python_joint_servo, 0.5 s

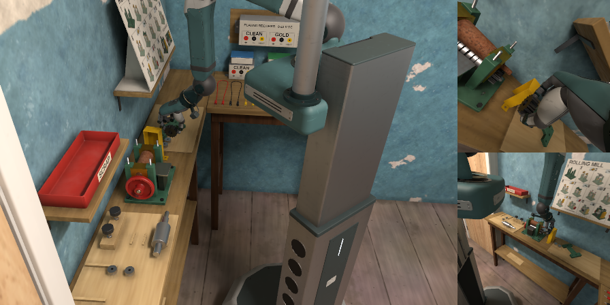R joints -32 63 120 -45 -13, 455 254 136, 16 -6 -98, 73 68 8, 24, tips 15 19 124, 15 71 125, 6 44 63. Torso joints 935. Base. Camera -622 808 890, 65 -49 -58, -59 -81 2
arm.servo_j([-0.558, 1.097, 2.091, -0.784, -0.235])
arm.gripper.move(0.024)
arm.move_thumb(0.015, 0.019, 0.124)
arm.move_index(0.015, 0.071, 0.125)
arm.move_middle(0.006, 0.044, 0.063)
torso.move(0.935)
base.move(0.000, 0.000, 0.000)

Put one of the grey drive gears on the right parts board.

arm.servo_j([-0.422, 1.304, 1.881, -0.718, -0.238])
arm.gripper.move(0.009)
arm.move_thumb(0.016, 0.037, 0.120)
arm.move_index(0.017, 0.053, 0.120)
